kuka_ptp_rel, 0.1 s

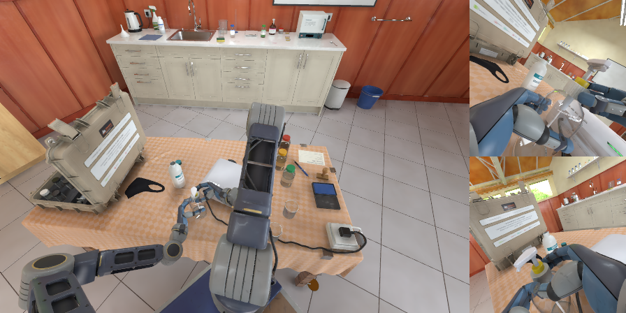R joints 52 62 6 136 109 75 -121, 558 -205 148, 37 87 -33, 92 -39 0, 33, tips 13 17 104, 20 63 106, 5 62 105, -8 34 56. L joints 25 106 46 120 -48 -63 23, 566 -198 83, 7 -99 -10, -100 -7 0, 64, tips 13 3 105, 18 -76 108, 4 -72 106, -10 -74 102. Torso joints 597. Camera 124 -51 829, 54 -44 -72, -63 -77 0

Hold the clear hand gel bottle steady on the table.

R: PTP_REL {A1 -0.26, A2 -0.15, A3 -0.35, A4 -1.33, A5 -2.50, A6 -0.50, A7 1.63}
R: GRIP(28.8)
R: SET_thumb({thumb_x 0.5, thumb_y 2.2, thumb_z -0.5})
R: SET_index({index_x 0.4, index_y -2.4, index_z -0.4})
R: SET_middle({middle_x 0.0, middle_y -2.1, middle_z -0.3})
R: SET_ring({ring_x 0.0, ring_y -0.1, ring_z -1.5})
L: GRIP(49.5)
